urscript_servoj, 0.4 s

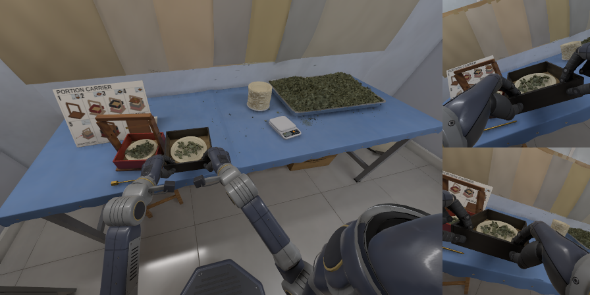R joints 50 3 -78 120 -16 -55 42, 488 -37 900, 47 35 -81, 88 -13 45, 2, tips 15 35 124, 25 52 126, 6 52 124, -10 43 56, -22 41 51. L joints 9 -2 -19 122 7 -52 16, 490 91 900, 45 -37 -81, -89 -9 -46, 2, tips 15 -37 124, 24 -54 125, 7 -53 125, -10 -43 56, -22 -41 51. Torso joints 521. Base. Head -12 47. Camera 113 -18 1382, 67 -14 -73, -21 -98 0
servoj([0.8771, 0.0553, -1.3639, 2.0918, -0.2787, -0.9538, 0.7284]) # right
rq_move(249) # right
set_thumb([0.015, 0.035, 0.124]) # right
set_index([0.025, 0.052, 0.126]) # right
set_middle([0.006, 0.052, 0.124]) # right
set_ring([-0.010, 0.043, 0.056]) # right
set_little([-0.022, 0.041, 0.051]) # right
servoj([0.1654, -0.0418, -0.3248, 2.1378, 0.1218, -0.9115, 0.2847]) # left
rq_move(250) # left
set_thumb([0.015, -0.037, 0.124]) # left
set_index([0.024, -0.054, 0.125]) # left
set_middle([0.007, -0.053, 0.125]) # left
set_ring([-0.010, -0.043, 0.056]) # left
set_little([-0.022, -0.041, 0.051]) # left
set_torso([0.521])
set_base([0.000, 0.000, 0.0000])
set_head([-0.2094, 0.8189])

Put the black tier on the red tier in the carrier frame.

servoj([0.3115, 0.2869, -1.3111, 2.0434, -0.6042, -1.3463, 1.2615]) # right
rq_move(255) # right
set_thumb([0.017, 0.056, 0.116]) # right
set_index([0.020, 0.038, 0.120]) # right
set_middle([0.006, 0.046, 0.122]) # right
set_ring([-0.011, 0.043, 0.056]) # right
set_little([-0.021, 0.041, 0.051]) # right
servoj([0.3406, -0.0845, -0.0871, 2.1996, 0.6200, -1.1142, -0.1486]) # left
rq_move(255) # left
set_thumb([0.017, -0.058, 0.115]) # left
set_index([0.021, -0.045, 0.121]) # left
set_middle([0.005, -0.042, 0.119]) # left
set_little([-0.021, -0.041, 0.051]) # left
set_base([0.000, 0.000, 0.0001])
